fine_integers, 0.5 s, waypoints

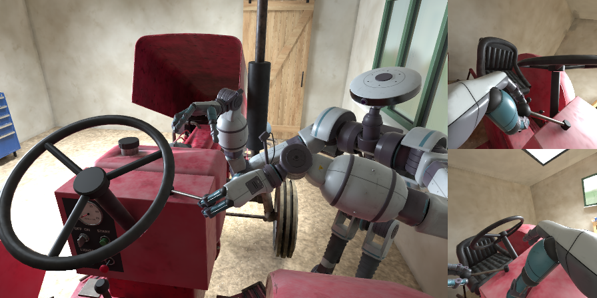R 740 -282 144, 56 59 -58, 83 -41 39, 119, tips 21 -14 152, 30 130 154, 6 130 155. L 867 -15 51, 34 -72 -60, -91 -41 -3, 27, tips 19 -33 153, 30 -82 155, 6 -78 154. Camera 1223 530 488, -55 -74 -40, -80 59 0
73983,-28247,14384,-21234,-16224,-13623,11900,2128,-1355,15192,2995,12957,15361,574,13025,15452,86734,-1527,5082,20565,-13564,10514,2673,1852,-3269,15298,2974,-8205,15464,567,-7759,15391

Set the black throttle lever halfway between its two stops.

74159,-28323,14275,-21230,-16214,-13609,11900,2124,-1353,15192,2996,12954,15362,572,13022,15453,94102,-1504,4596,16572,-13569,11184,1139,2562,-5769,14586,2902,-6739,15034,627,-7206,15236
